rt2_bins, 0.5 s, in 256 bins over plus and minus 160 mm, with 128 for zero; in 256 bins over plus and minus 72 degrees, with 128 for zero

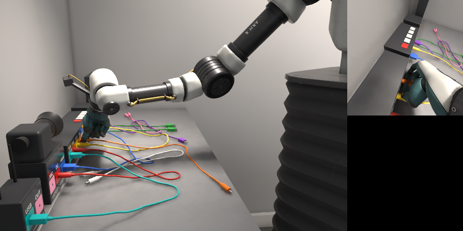R 463 -605 818, 43 -4 -90, -54 -82 -22, 3, tips 14 36 105, 18 62 108, 7 45 63, -10 43 56, -22 42 51. Base. Camera 730 225 1132, -58 -77 -26, -80 60 0

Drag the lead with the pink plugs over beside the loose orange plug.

0 95 116 160 126 132 129 223 131 124 129 128 129 128 128 127 136 128 126 134 128 127 132 128 128 128
